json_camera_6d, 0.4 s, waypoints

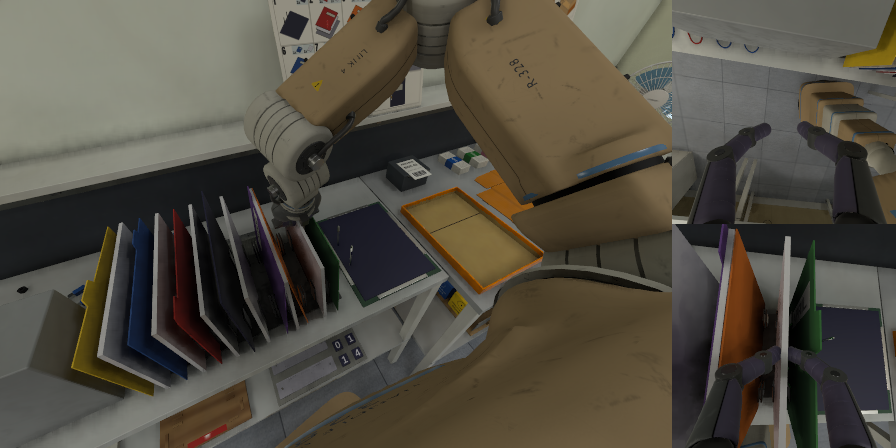R -88 -8 564, -15 25 96, 90 -36 24, 1, tips 0 -9 145, 0 8 145. L -508 239 126, 0 70 72, 80 -43 42, 30, tips 0 24 146, 0 -23 147. Base. Head -37 46. Camera 605, 0 -69 -72
{"right": {"position": [-0.088, -0.008, 0.564], "rotation": [-0.407, -0.897, 0.173, 0.901, -0.363, 0.238], "gripper": 0.001, "thumb": [0.000, -0.009, 0.145], "index": [0.000, 0.008, 0.145]}, "left": {"position": [-0.508, 0.239, 0.126], "rotation": [-0.596, -0.577, 0.558, 0.803, -0.427, 0.416], "gripper": 0.030, "thumb": [0.000, 0.024, 0.146], "index": [0.000, -0.023, 0.147]}, "base": [0.000, 0.000, 0.000], "head": [-0.638, 0.801]}

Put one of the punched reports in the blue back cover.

{"right": {"position": [-0.087, -0.110, 0.458], "rotation": [-0.371, -0.912, 0.177, 0.901, -0.308, 0.305], "gripper": 0.000, "thumb": [0.000, 0.012, 0.133], "index": [0.000, -0.022, 0.127]}, "left": {"position": [-0.508, 0.239, 0.126], "rotation": [-0.596, -0.578, 0.558, 0.803, -0.427, 0.415], "gripper": 0.030, "thumb": [0.000, 0.024, 0.146], "index": [0.000, -0.023, 0.147]}, "base": [0.000, 0.000, 0.000], "head": [-0.636, 0.800]}
